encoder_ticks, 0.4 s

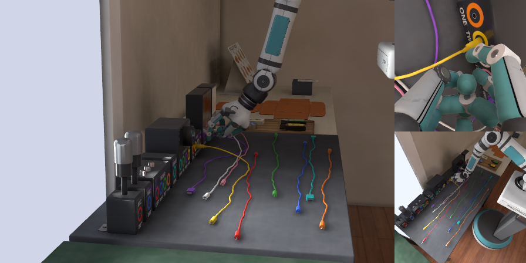R joints -6 57 108 8 -23 69, 672 48 62, 61 0 -79, 25 -95 19, 25, tips 0 15 122, 25 -8 147, 16 21 147, 16 -12 100, 22 8 78. Torso joints 813. Base. Camera 359 1984 519, 19 -96 -21, -98 -19 0
1982,2691,3282,2142,1785,2829,25,0,15,122,25,-8,147,16,21,147,16,-12,100,22,8,78,813,0,0,2048

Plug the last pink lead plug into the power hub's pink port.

1988,2696,3318,2119,1687,2846,34,0,28,100,25,-8,147,15,22,147,12,-17,93,20,6,94,813,0,0,2048
